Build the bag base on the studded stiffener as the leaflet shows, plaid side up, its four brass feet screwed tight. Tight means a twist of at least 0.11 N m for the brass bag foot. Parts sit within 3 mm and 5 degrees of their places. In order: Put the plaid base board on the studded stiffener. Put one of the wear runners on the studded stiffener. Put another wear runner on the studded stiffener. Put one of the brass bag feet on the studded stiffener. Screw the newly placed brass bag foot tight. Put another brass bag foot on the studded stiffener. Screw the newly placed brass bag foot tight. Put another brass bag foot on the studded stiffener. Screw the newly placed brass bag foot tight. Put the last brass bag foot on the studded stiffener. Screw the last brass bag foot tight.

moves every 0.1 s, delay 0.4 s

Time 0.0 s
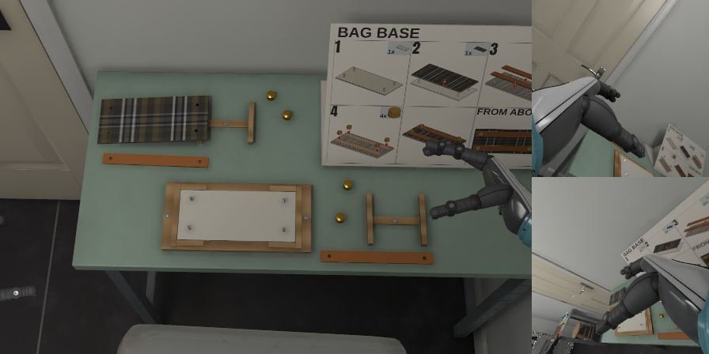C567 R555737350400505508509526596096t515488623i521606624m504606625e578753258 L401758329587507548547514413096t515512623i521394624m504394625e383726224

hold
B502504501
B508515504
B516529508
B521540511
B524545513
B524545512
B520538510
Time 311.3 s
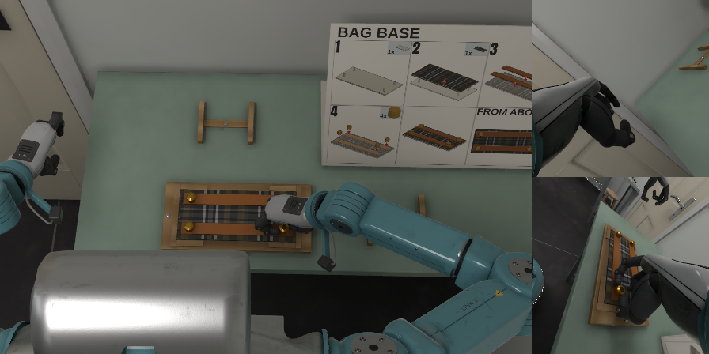C567 R503819360500600500411500545001t507535606i529558608m507545570e585756313 L401796393509591541481542411019t517477606i517430608m506457574e337749304

Rt508505497
Rt508506496i495493495
Rt507507496
Rt506507496i496493495
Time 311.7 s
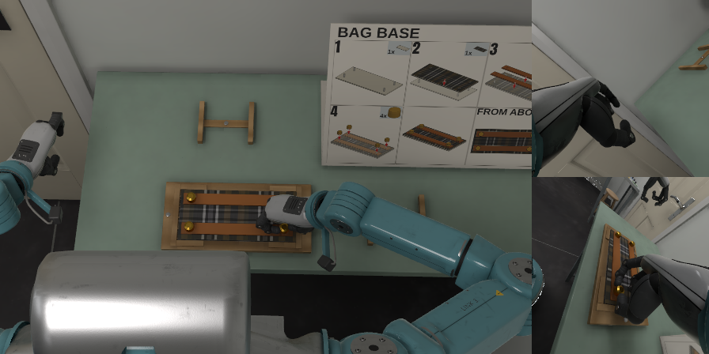C567 R503819360500600500411499545001t509536607i527558609m507545570e585756313 L401796393509591541481542411019t517477606i517430608m506457574e337749304

Rt505507496
Rt502499500i498500499
Rt501498500i499502500
Rt501497500i500504500
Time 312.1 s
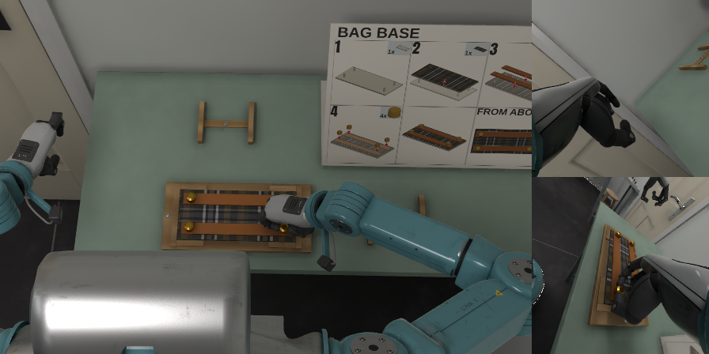C567 R503819360500600500411499545004t515534607i521560610m507545570e585756313 L401796393509591541481542411019t517477606i517430608m506457574e337749304

Rt499498500i502503500
Rt494499500i507501500
Rt489501500i510497500
Rt488502500i509495500
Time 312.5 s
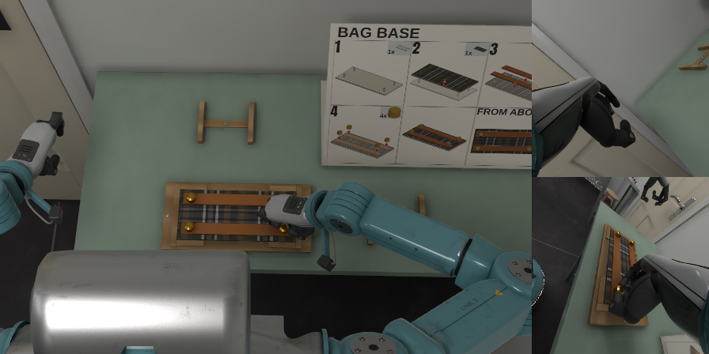C567 R503819360500600500411500545006t518532607i518562609m507545570e585756313 L401796393509591541481542411019t517477606i517430608m506457574e337749304

Rt493504500i504495499
Rt500506499i499493498
Rt506509498i496491497
Rt507509498i495491497
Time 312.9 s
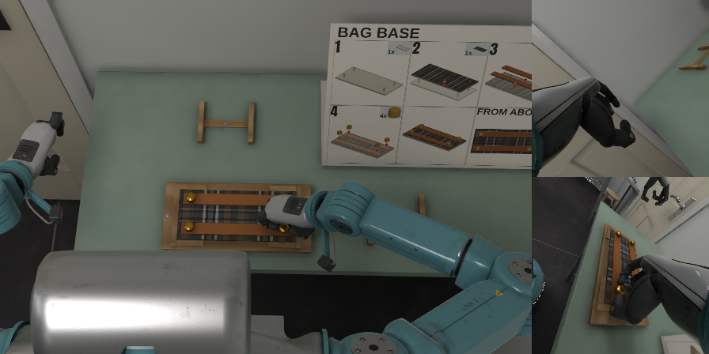C567 R503819360500600500411500545009t513531607i525564609m507545570e585756313 L401796393509591541481542411019t517477606i517430608m506457574e337749304

Rt506506498i495494497
Rt506505497
Rt507505497
Rt508506497i496494496
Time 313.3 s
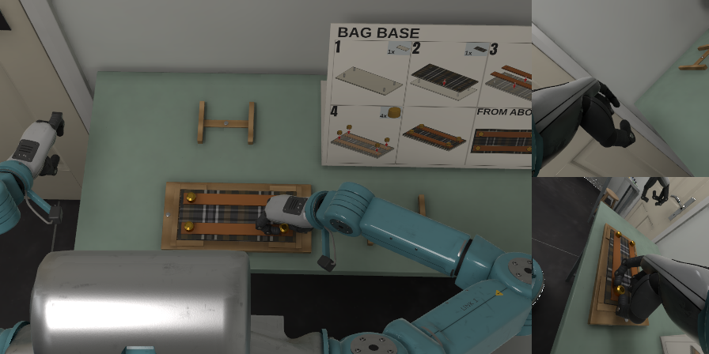C567 R503819360500600500411500545000t508536606i528557608m507545570e585756313 L401796393509591541481542411019t517477606i517430608m506457574e337749304

Ri495494496
Rt507506496
Rt507507496i496492495
hold
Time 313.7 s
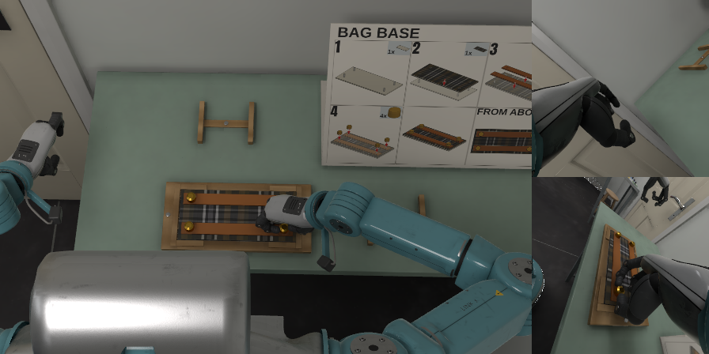C567 R503819360499600500411499545002t510535607i526558609m507545570e585756313 L401796393509591541481542411019t517477606i517430608m506457574e337749304

hold
Rt501499500i499501499
Rt500497500i499504499
Ri500504500
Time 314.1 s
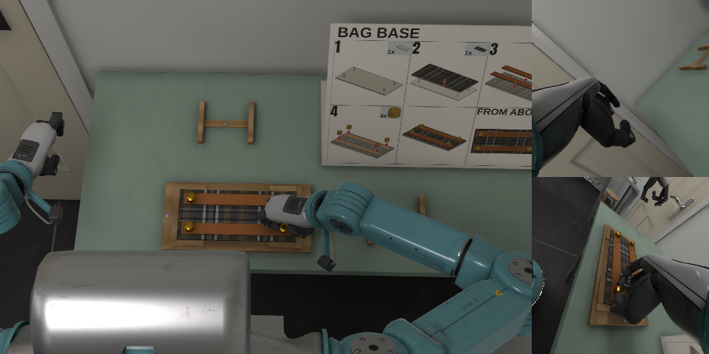C567 R503819360499600500411499545004t517533607i520560610m507545570e585756313 L401796393509591541481542411019t517477606i517430608m506457574e337749304

Rt495498500i504502500
Rt491500500i509499500
Rt488502500i511496500
Rt491503500i507495500
